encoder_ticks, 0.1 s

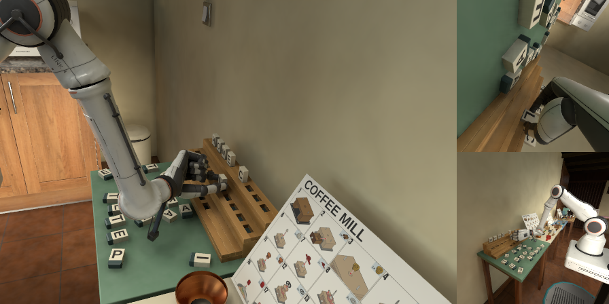R joints 14 49 114 -33 -83 -45, 743 35 89, 98 3 -20, -3 100 -1, 12, tips 22 43 176, 22 89 178, 10 64 89, -14 61 80, -31 59 72. Torso joints 518. Base. Camera 424 -747 620, 36 81 -46, 93 -36 8
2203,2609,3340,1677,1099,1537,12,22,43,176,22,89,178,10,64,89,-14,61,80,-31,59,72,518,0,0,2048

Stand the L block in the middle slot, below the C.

2202,2610,3340,1677,1099,1536,0,23,52,174,23,81,175,10,64,89,-14,61,79,-31,59,72,518,0,0,2048
